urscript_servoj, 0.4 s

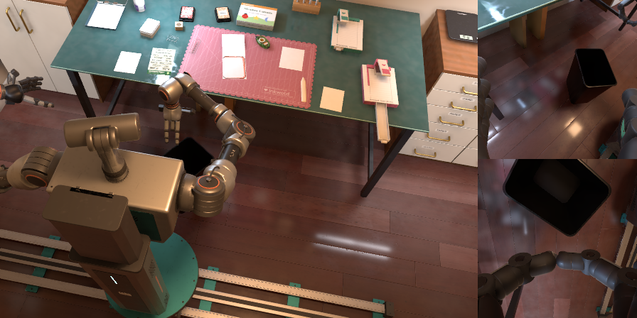R joints 65 12 -68 78 -118 100 53, 545 -8 672, 0 0 -100, -99 -10 0, 0, tips 0 -10 129, 23 92 138, 0 7 131, -23 85 141. L joints -3 49 39 95 -80 93 -139, 465 496 851, 54 -65 -53, -72 -69 11, 126, tips 0 76 145, 23 -74 147, 0 -74 147, -23 -74 147. Torso joints 496. Base. Camera -468 -395 2140, 52 5 -85, 17 -98 5
servoj([1.1275, 0.2054, -1.1908, 1.3658, -2.0570, 1.7387, 0.9322]) # right
rq_move(255) # right
set_thumb([0.000, -0.010, 0.129]) # right
set_index([0.023, 0.092, 0.138]) # right
set_middle([0.000, 0.007, 0.131]) # right
set_ring([-0.023, 0.085, 0.141]) # right
servoj([-0.0495, 0.8583, 0.6806, 1.6628, -1.4008, 1.6225, -2.4257]) # left
rq_move(0) # left
set_thumb([0.000, 0.076, 0.145]) # left
set_index([0.023, -0.074, 0.147]) # left
set_middle([0.000, -0.074, 0.147]) # left
set_ring([-0.023, -0.074, 0.147]) # left
set_torso([0.496])
set_base([0.000, 0.000, 0.0000])

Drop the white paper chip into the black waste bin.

servoj([1.1335, 0.2057, -1.1871, 1.3696, -2.0525, 1.7463, 0.9344]) # right
set_thumb([0.000, -0.008, 0.127]) # right
set_middle([0.000, 0.002, 0.128]) # right
set_ring([-0.023, 0.085, 0.142]) # right
servoj([-0.0442, 0.8658, 0.6809, 1.6640, -1.3963, 1.6249, -2.4163]) # left
set_torso([0.453])
